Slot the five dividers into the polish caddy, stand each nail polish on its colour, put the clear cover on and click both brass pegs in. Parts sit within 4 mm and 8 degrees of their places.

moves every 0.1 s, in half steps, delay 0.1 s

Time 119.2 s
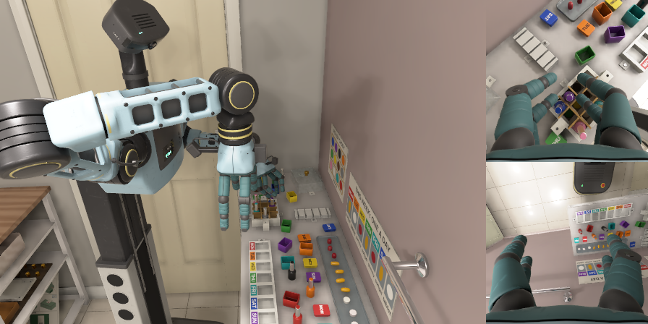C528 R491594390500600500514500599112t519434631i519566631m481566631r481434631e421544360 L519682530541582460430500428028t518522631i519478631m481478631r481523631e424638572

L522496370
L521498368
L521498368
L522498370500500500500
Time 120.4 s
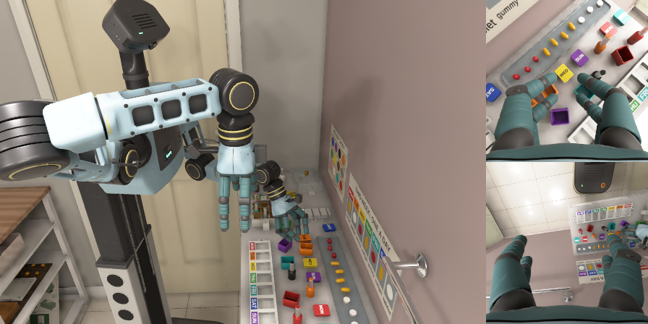C528 R491594390500600500514500599112t519434631i519566631m481566631r481434631e421544360 L531682466540582460430500429028t518522631i519478631m481478631r481523631e449650534

L522500370e558472416
L522502370e575462432
L521504376e587452443
L518514404e576454459
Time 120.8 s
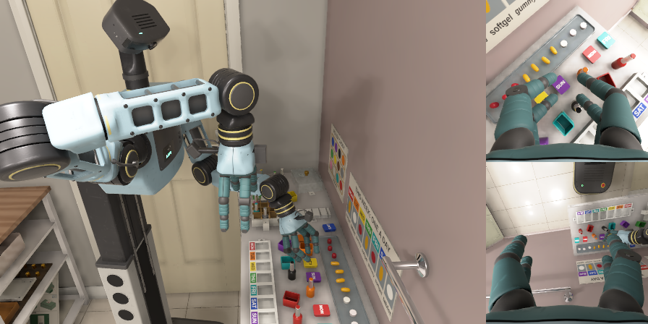C528 R491594390500600500514500599112t519434631i519566631m481566631r481434631e420544360 L536682441541582460430500429028t518522631i519478631m481478631r481523631e462644517

L512524436e557462474
L507524470497498499500e532478487
hold
hold
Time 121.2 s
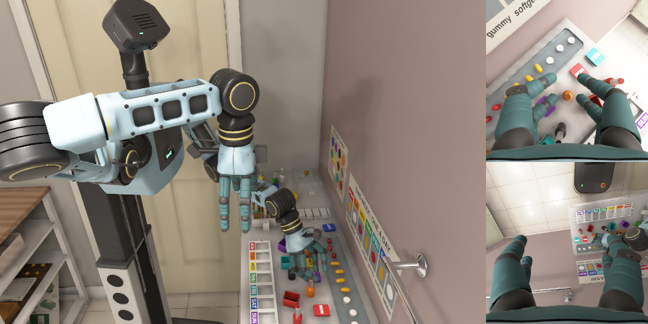C528 R491594390500600500514500599112t519434631i519566631m481566631r481434631e420544360 L538685430541582460430501429028t518522631i519478631m481478631r481523631e469639513

hold
hold
hold
L498510501t500495500i500505500m500505500r500496500
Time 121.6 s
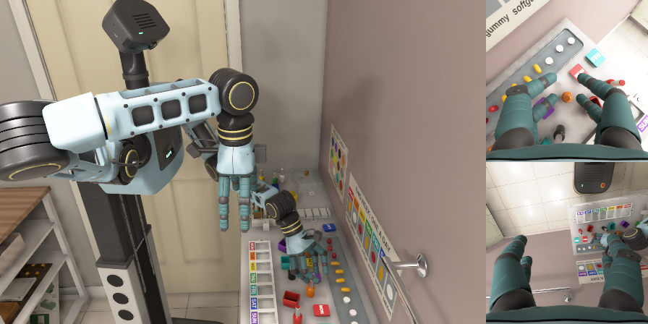C528 R491594390500600500514500599112t519434631i519566631m481566631r481434631e420544360 L538685430541582460430500428028t518522631i519478631m481478631r481523631e469639513

L498520501
L497528502t500495500i500505500r500496500
L498528504t500495500i500505500m500505500r500496500
L498520504t500495500i500505500m500504500r500496500
